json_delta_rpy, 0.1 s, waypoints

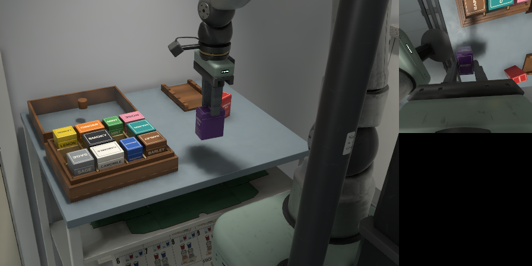R 368 70 160, 0 0 -100, 100 -9 0, 37. Base. Camera -416 553 620, 75 -44 -50, -48 -88 4

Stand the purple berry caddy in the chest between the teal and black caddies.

{"arm": {"position": {"x": 8.4, "y": 16.2, "z": 11.0}, "rotation": {"roll": 0.0, "pitch": 0.0, "yaw": -8.0}, "grip": 0.24}, "base": {"forward": -0.1, "left": 0.7, "turn_left": 0.0}}
